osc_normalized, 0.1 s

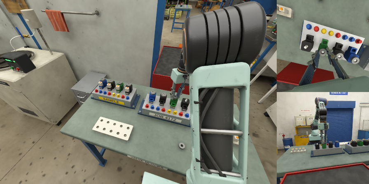R 530 78 145, -1 0 -100, -51 86 0, 29. Base. Head 17 44. Camera -1 158 639, 69 21 -69, 29 -96 0

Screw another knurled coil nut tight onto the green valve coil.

[0.000, 0.000, 0.000, 0.000, 0.000, 0.000, 0.40, 0.000, 0.000, 0.000, 0.000, 0.000]
